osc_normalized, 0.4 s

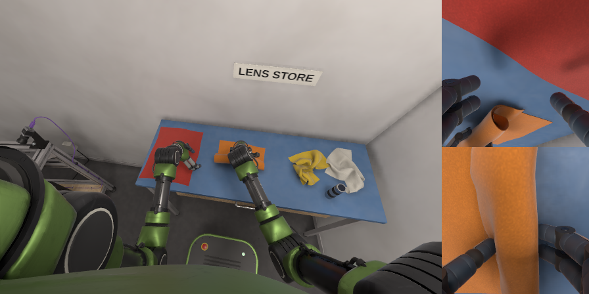R 530 -4 880, 13 0 -99, -99 -1 -13, 39, tips 0 -27 145, 12 29 147, -12 29 147. L 493 209 896, 21 -38 -90, 88 48 0, 72, tips 0 45 146, 12 -44 147, -12 -44 146. Base. Camera 100 12 1710, 51 9 -86, 17 -99 0

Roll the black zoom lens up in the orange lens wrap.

[0.101, 0.005, 0.023, 0.003, 0.198, -0.001, 0.62, 0.000, 0.000, 0.000, 0.000, 0.000, 0.000, 0.000, 0.000, 0.000, 0.000, 0.000, 0.000, 0.000, 0.000, 0.000, -0.14, 0.000, 0.000, 0.000, 0.000, 0.000, 0.000, 0.000, 0.000, 0.000, 0.000, 0.000, 0.000]
